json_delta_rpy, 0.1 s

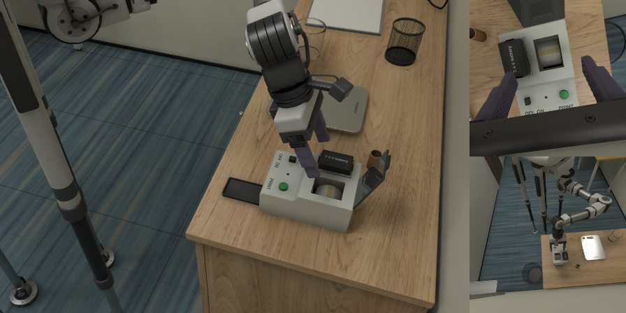R 531 -450 957, 29 -30 -91, -70 -71 1, 80. Camera 154 -893 1534, 31 62 -72, 89 -45 0

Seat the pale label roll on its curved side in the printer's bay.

{"arm": {"position": {"x": -2.3, "y": 2.5, "z": 6.9}, "grip": 0.78}}
